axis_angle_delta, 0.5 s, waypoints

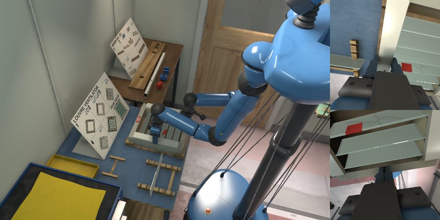R 378 126 75, 0 0 -100, 41 -91 0, 6. L 452 303 79, -1 0 -100, 41 -91 0, 38. Base. Camera -147 1104 1292, 41 -58 -70, -78 -62 6

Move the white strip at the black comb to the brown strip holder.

right position: 0.0 0.0 -0.4; rotation: -0.96 0.02 -0.27 0.1; gripper: 0.8
left position: 0.1 0.0 1.6; gripper: 0.0
base: 0.0 0.0 0.0
